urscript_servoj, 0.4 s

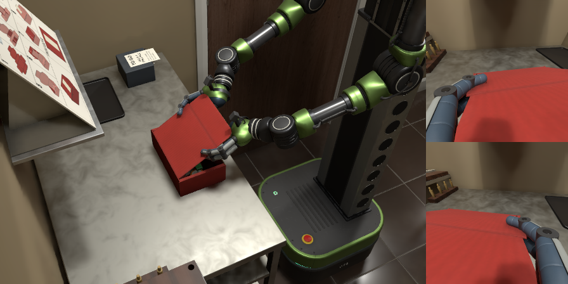R joints -8 -6 78 83 -43 2, 586 -67 984, 93 18 -33, 21 -97 7, 21, tips 0 -15 144, 12 23 147, -12 24 146. L joints -8 -6 78 84 -42 2, 585 69 983, 93 -17 -32, -20 -98 -7, 22, tips 0 15 144, 12 -24 147, -12 -25 146. Torso joints 836. Base. Camera 959 918 2013, -29 -61 -74, -90 43 0
servoj([-0.1426, -0.0963, 1.3600, 1.4566, -0.7452, 0.0296]) # right
rq_move(212) # right
set_thumb([0.000, -0.015, 0.144]) # right
set_index([0.012, 0.023, 0.147]) # right
set_middle([-0.012, 0.024, 0.146]) # right
servoj([-0.1432, -0.1017, 1.3643, 1.4597, -0.7344, 0.0281]) # left
rq_move(210) # left
set_thumb([0.000, 0.015, 0.144]) # left
set_index([0.012, -0.024, 0.147]) # left
set_middle([-0.012, -0.025, 0.146]) # left
set_torso([0.836])
set_base([0.000, 0.000, 0.0000])

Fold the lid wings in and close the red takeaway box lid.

servoj([-0.1444, -0.0808, 1.2099, 1.7266, -0.7492, -0.3675]) # right
rq_move(209) # right
set_thumb([0.000, -0.020, 0.145]) # right
set_index([0.012, 0.019, 0.146]) # right
set_middle([-0.012, 0.022, 0.146]) # right
servoj([-0.1444, -0.0837, 1.2097, 1.7417, -0.7433, -0.3764]) # left
rq_move(215) # left
set_thumb([0.000, 0.016, 0.145]) # left
set_index([0.012, -0.017, 0.146]) # left
set_middle([-0.012, -0.022, 0.146]) # left
set_base([0.000, 0.000, 0.0001])
